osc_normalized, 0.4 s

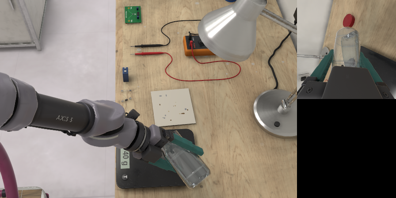R 112 -810 110, -10 -78 -62, -23 62 -75, 67. Camera -262 -700 901, 58 -3 -82, -5 -100 0

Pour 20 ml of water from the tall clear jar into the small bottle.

[0.000, 0.000, 0.000, 0.000, 0.000, 0.000, -0.43]
